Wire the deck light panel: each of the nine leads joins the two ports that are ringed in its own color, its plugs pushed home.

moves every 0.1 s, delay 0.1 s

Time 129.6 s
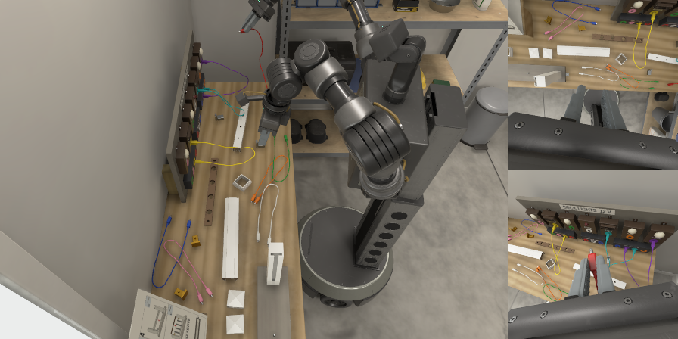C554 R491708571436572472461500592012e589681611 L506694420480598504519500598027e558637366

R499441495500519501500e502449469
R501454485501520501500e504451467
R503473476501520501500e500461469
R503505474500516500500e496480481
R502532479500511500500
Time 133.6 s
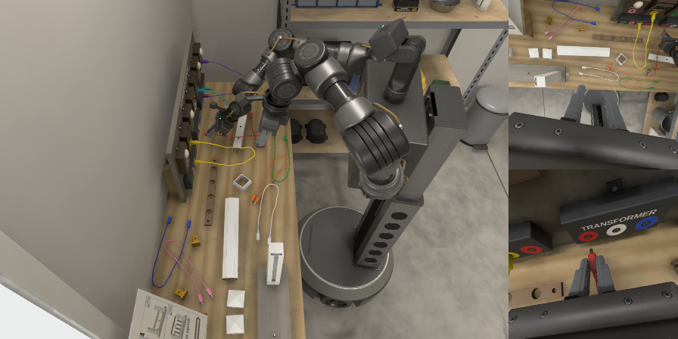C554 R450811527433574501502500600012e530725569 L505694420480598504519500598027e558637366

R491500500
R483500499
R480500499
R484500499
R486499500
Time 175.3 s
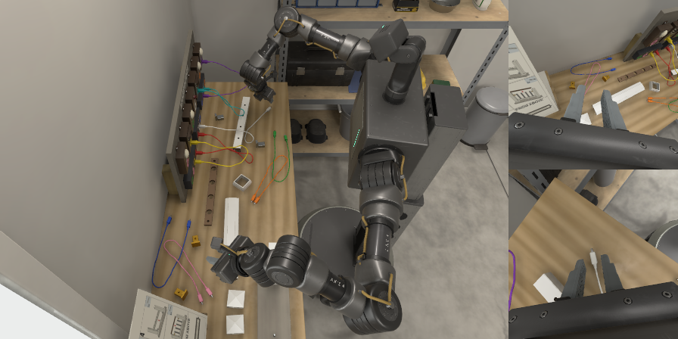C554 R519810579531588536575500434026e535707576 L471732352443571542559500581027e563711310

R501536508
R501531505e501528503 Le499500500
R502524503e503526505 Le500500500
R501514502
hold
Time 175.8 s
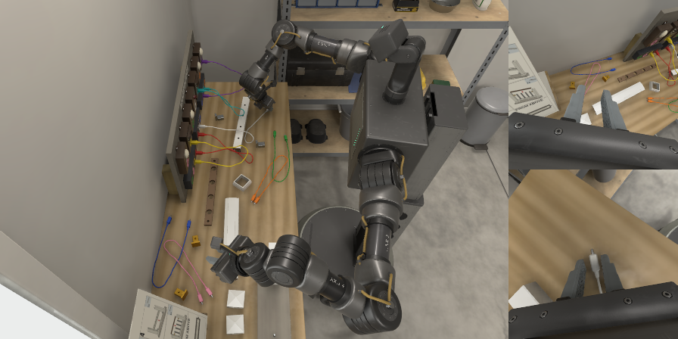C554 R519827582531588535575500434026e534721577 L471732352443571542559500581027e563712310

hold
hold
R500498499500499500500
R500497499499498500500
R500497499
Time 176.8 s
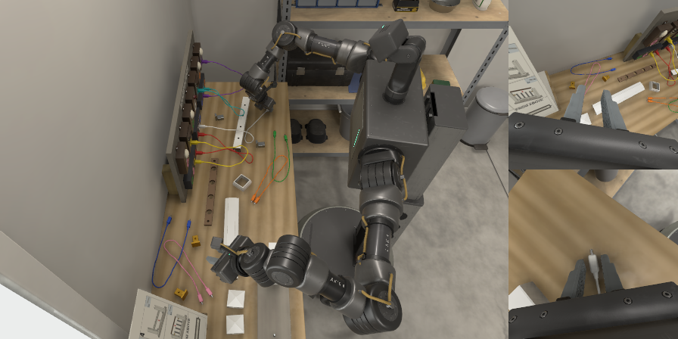C554 R520827582530588536577500436026e534721577 L471732352443571542559500581027e563712310

hold
R500500500
hold
hold
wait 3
R501487500
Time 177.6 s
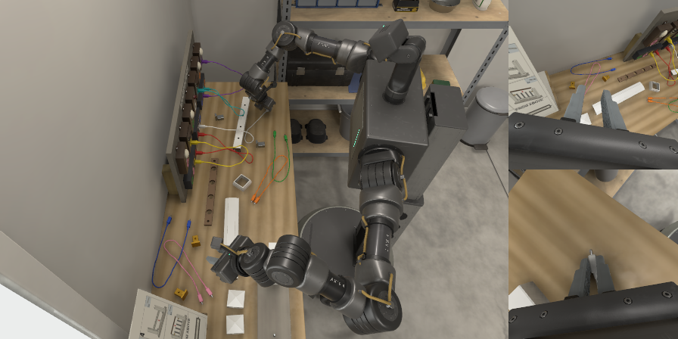C554 R519827582530588536577500436011e534721577 L471732352443571542559500581027e563711310

R501473500500498500500
R499458499500491501500
R499453498500484500500
R498450496500477500500e507456502
R497451495501472499500
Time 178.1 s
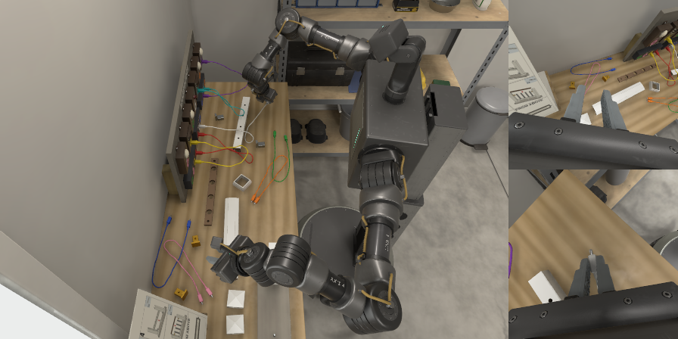C554 R519812582524589540585501448011e536710580 L471732352443571542559500581027e563711310

R495453493501470499500
R492456492501470499500
R487462489500470500500
R481467487500469500500
R474474483500469500500
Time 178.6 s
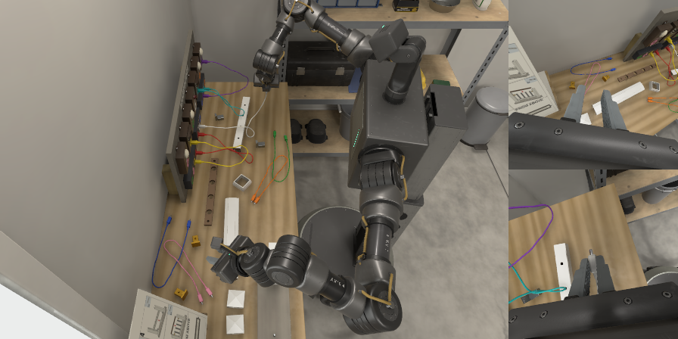C554 R515790578502588547600500496011e541691580 L471732352443571542559500581027e563711310

R468480480501470500500e500482488
R462486477501470500500e497487487
R459490476501470501500e496492488
R457492474500469501500
R456494473500469501500
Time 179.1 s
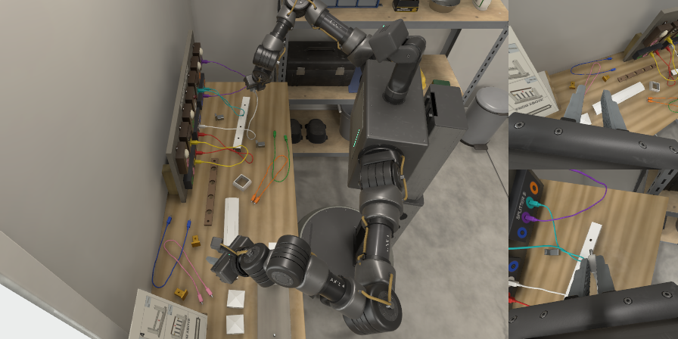C554 R498782567478588543589500545011e541683575 L471732352443571542559500581027e563711310

R456494472500469500500e496509500
R456494472500469501500e497512504
R456494472500469501500e497518508
R456495472500470501500e496516505
R457495472500470501500e495512500
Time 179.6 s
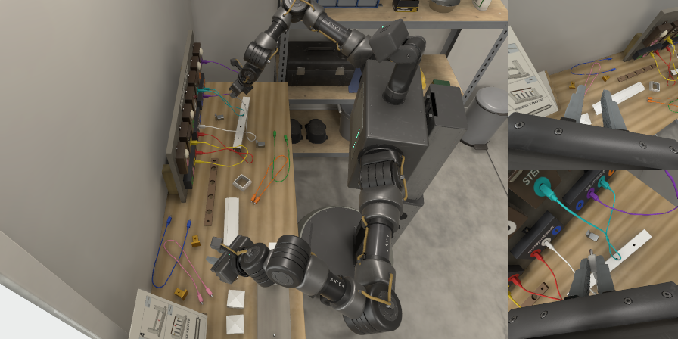C554 R476779554459587527555500584011e539687575 L471732352443571542559500581027e563711310

R457495471500469501500
R458497472500469501500
R461500474499472501500
R466504482499479500500
R472507490499488500500
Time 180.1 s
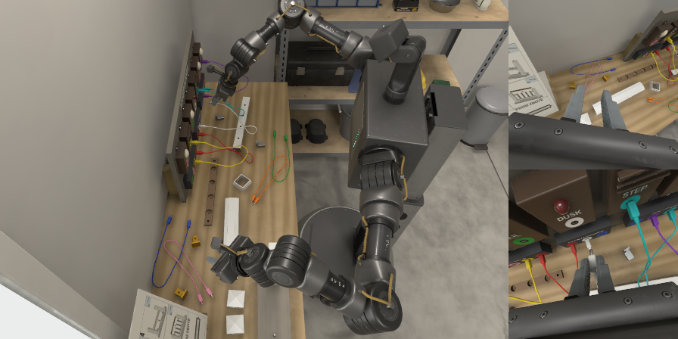C554 R456778541451587504509500600011e536692572 L471732352443571542559500581027e563711310

R483506497500495500500
hold
hold
hold
hold
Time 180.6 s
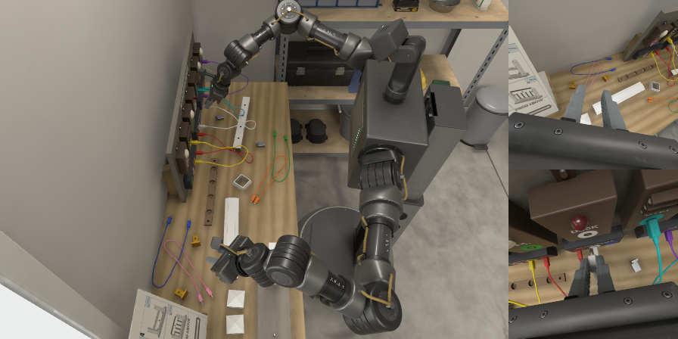C554 R450780539451587501501500600011e533695569 L471732352443571542559500581027e563711310

R500500500
hold
hold
hold
hold
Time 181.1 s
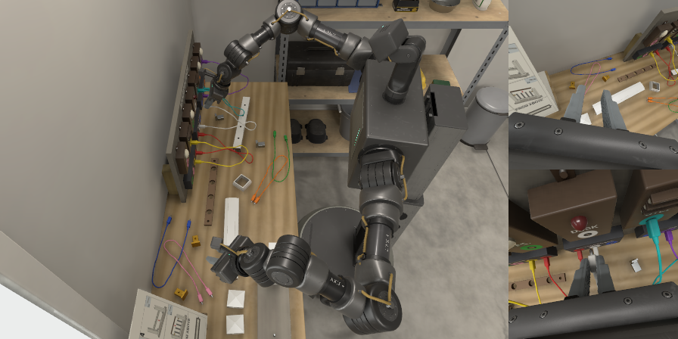C554 R450780539451587501502500600011e533695569 L471732352443571542559500581027e563711310

hold
R493501500
R486501500
R483501500
R485500500
R488500500
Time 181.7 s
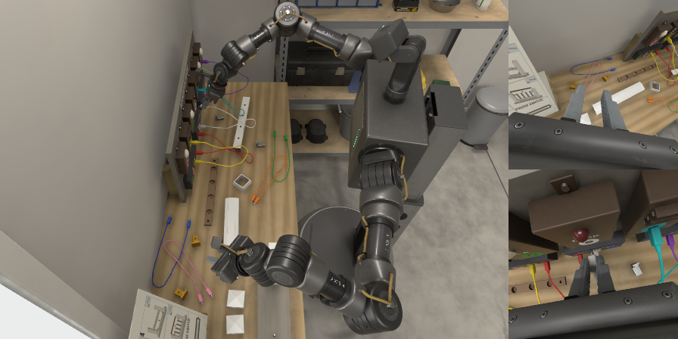C554 R446780539451587501502500600011e531697566 L471732352443571542559500581027e563711310

R491500500
hold
R496499500
R496499500
hold
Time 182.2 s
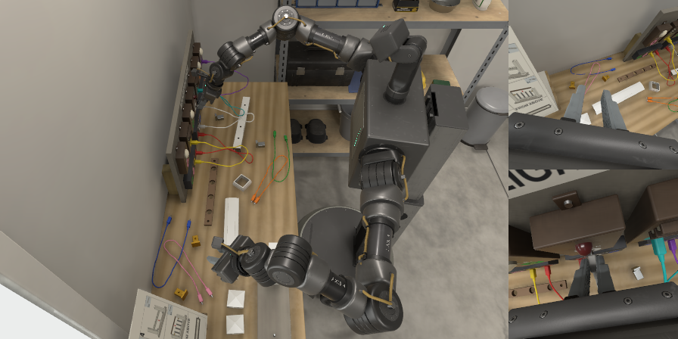C554 R443780539451587501502500600011e529698563 L472732352443571542559500581027e563711310

hold
hold
hold
R492500500
R487500500
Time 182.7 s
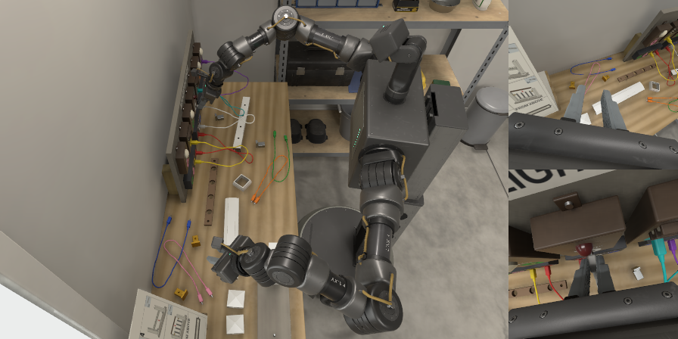C554 R443780539452587501502500600011e529698563 L472732352443571542559500581027e563711310

R483500500
R481500500
R482500500
R485500500
R490500500
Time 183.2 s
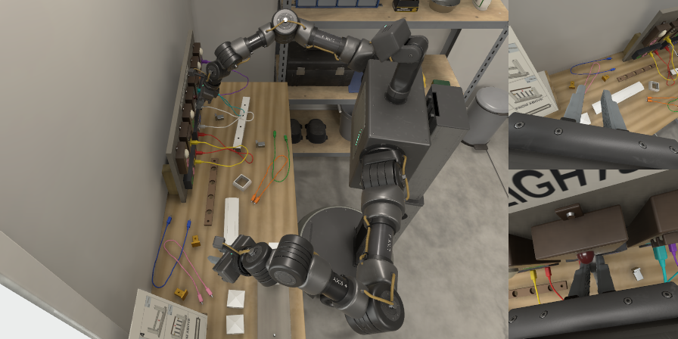C554 R441780539454589501501500600011e528700559 L473732352442570542559501581027e563711310

R495500500500500504500 L495503500
R498500500
R500500500
R500500500 L499500500
R500500501 L499500501
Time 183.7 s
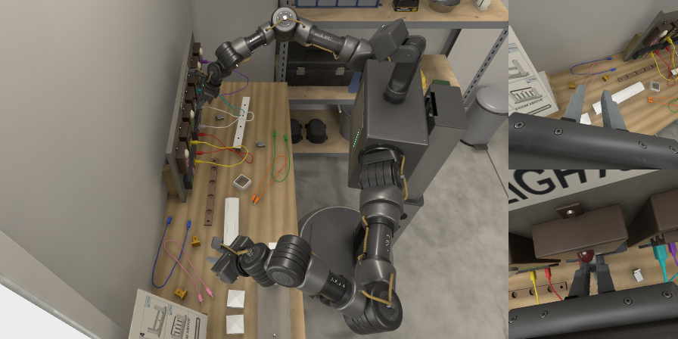C554 R441780539452588501501500600011e529699562 L472732352443571542559500581027e564712309

hold
hold
hold
R500500500500500500514
hold
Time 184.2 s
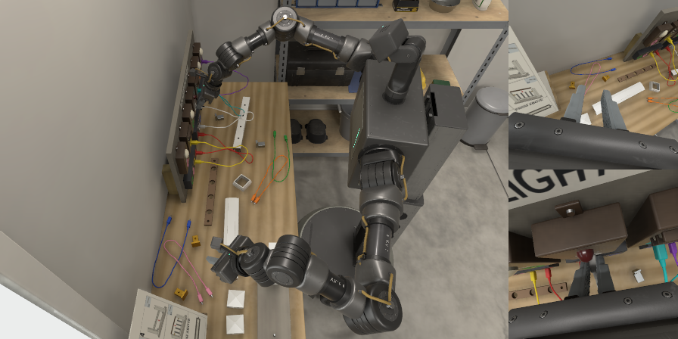C554 R441780539451587501501500600011e529699563 L471732352443571542559500581027e563711310

hold
hold
hold
hold
L500500499
R501498499
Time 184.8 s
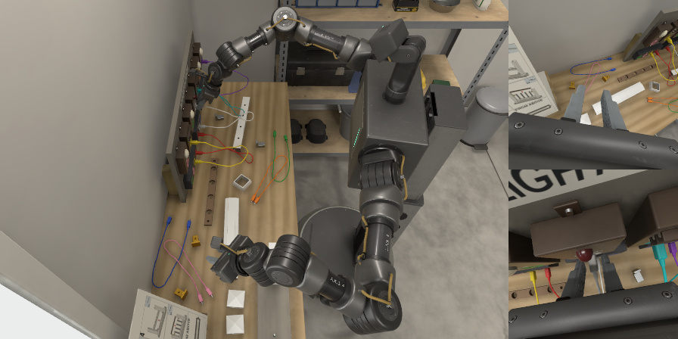C554 R441780540451587501502500600025e529699563 L471732352443571542559500581027e563711310

R506490499
R514481497500499501500
R526478488500496501500e514475515
R537482476500492502500
R541489465500489502500
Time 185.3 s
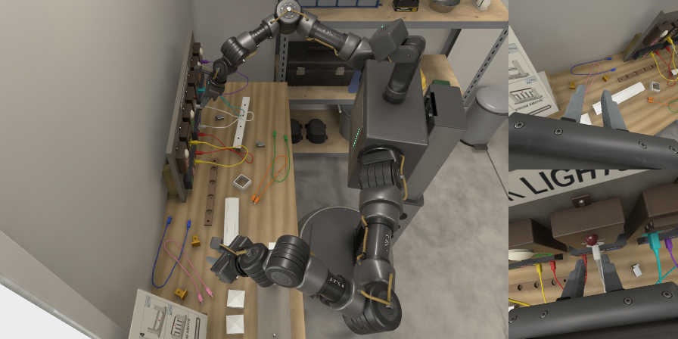C554 R448774536450587499498500600025e532693566 L471733352443571542559500581027e563711310

R541496459500487502500
R538501455499487502500 L500500500
R537503453499487502500
R537503453499488502500e499494493
R538503453499488502500e497493488
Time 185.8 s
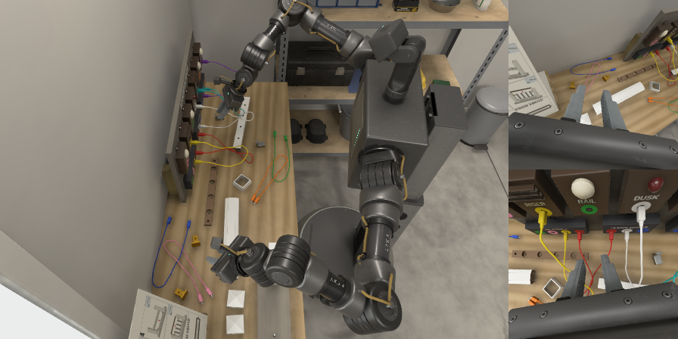C554 R467772515447584488478500597025e536688570 L471732352443571542559500581027e563711310

R538503453499487502500
R538504452499487502500
R537504453499487502500
R538504453499487502500
R538504454499487502500
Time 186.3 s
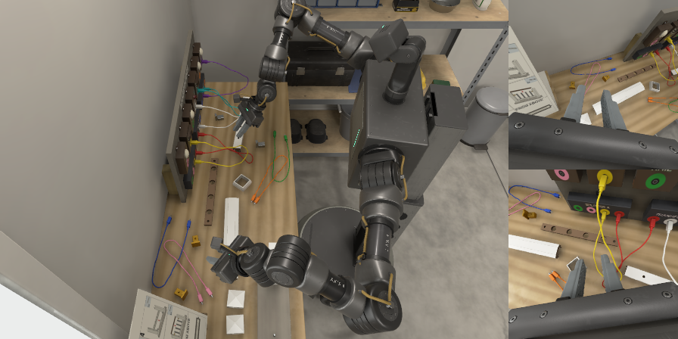C554 R485774492448582476458500591025e533686563 L471732352443571542559500581027e563712310

R537507454499487502500e490501471
R533516457498486502500e488511474
R528527461498486502500
R520540471498486502500
R511547481498487502500
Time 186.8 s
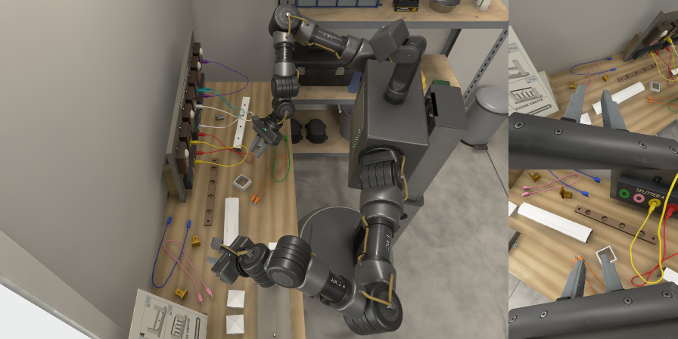C554 R501782471452579463438500579025e528690550 L472732352443571542559500581027e563711310

R505552488498487502500
R501551492498488501500e495560514
R501547494498490501500e498551512
R500537495498492501500
R501523497499495501500
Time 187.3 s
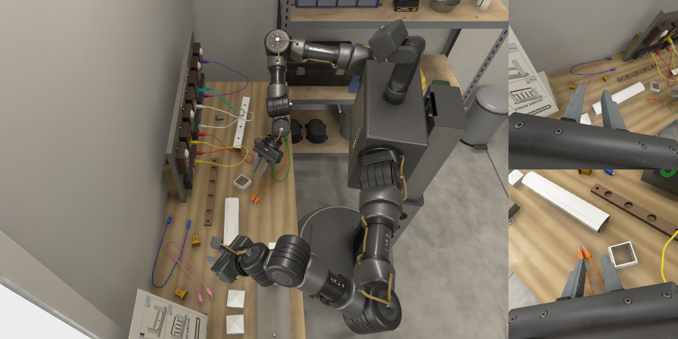C554 R503805466458577452424500565025e524716553 L471732352443571542559500581027e563712310

R500509499
hold
hold
R500500501 L500500501 B500500502
B500500511
B500500526
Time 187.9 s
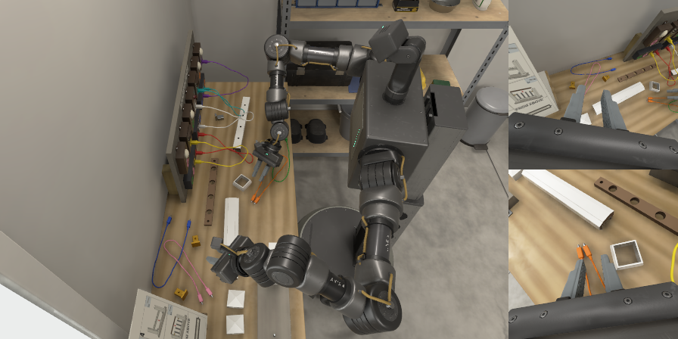C554 R503809465459577450422500563025e524723555 L471732352443571542559500581027e563712310

R501499499 L501499499 B501500537
L502500497 B500500534
L501500498 B500500519
L499500502
hold
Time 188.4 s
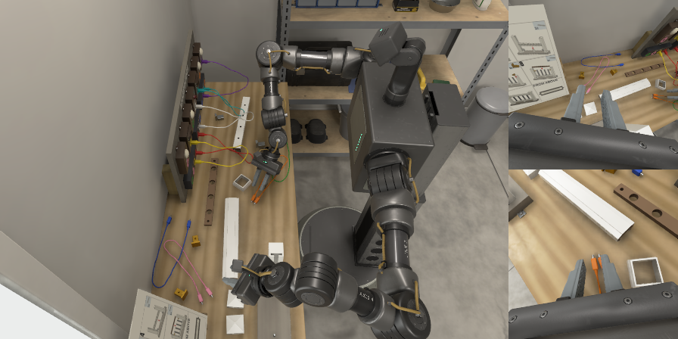C554 R503809453464577447417500555025e516722545 L483733337439570536551500586027e578712305

R499501503
hold
hold
hold
hold
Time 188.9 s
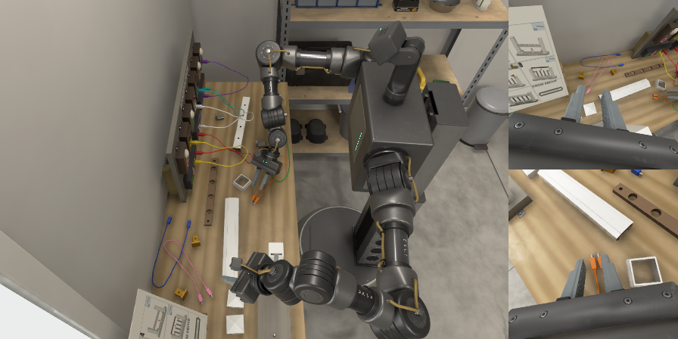C554 R503809454464577447417500555025e516723546 L482732339439571536551500586027e577712305

hold
R497508493500500500493
R494516484500499500500
R491524476
R489527475500498500500
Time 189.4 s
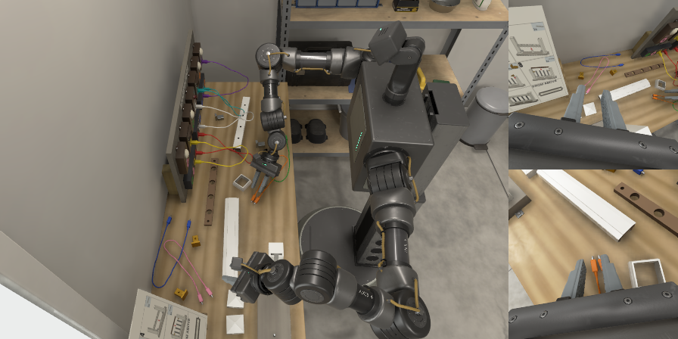C554 R502812452465577446417500555019e515725543 L482732339439571536551500586027e577712305

R491528480
R495527488
R498522495
R500518499
R503511505
